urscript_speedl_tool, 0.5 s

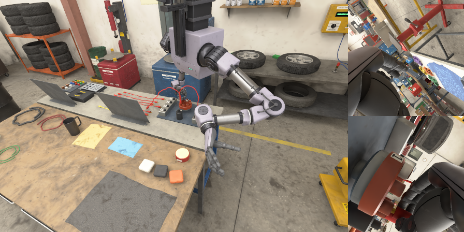R -8 904 1415, -27 14 -95, 96 -3 -27, 11, tips 13 33 124, 21 59 125, 5 59 125, -12 43 56, -28 40 51. L 166 574 441, 75 18 -64, 66 -30 68, 96, tips 15 12 123, 26 -105 124, 5 -106 125, -16 -106 122, -40 -102 103. Base. Camera 1019, -5 61 79, 100 8 0

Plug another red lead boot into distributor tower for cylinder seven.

speedl(in_tool([0.011, -0.005, 0.002, 0.00, 0.00, 0.00]), a=5) # right
rq_move(254) # right
set_thumb([0.000, 0.000, 0.000]) # right
set_index([0.000, 0.000, 0.000]) # right
set_middle([0.000, 0.000, 0.000]) # right
set_ring([0.000, 0.000, 0.000]) # right
set_little([0.000, 0.000, 0.000]) # right
speedl(in_tool([0.000, 0.000, 0.000, 0.00, 0.00, 0.00]), a=5) # left
rq_move(0) # left
set_thumb([0.000, 0.000, 0.000]) # left
set_index([0.000, 0.000, 0.000]) # left
set_middle([0.000, 0.000, 0.000]) # left
set_ring([0.000, 0.000, 0.000]) # left
set_little([0.000, 0.000, 0.000]) # left
set_base([0.000, 0.000, 0.000])
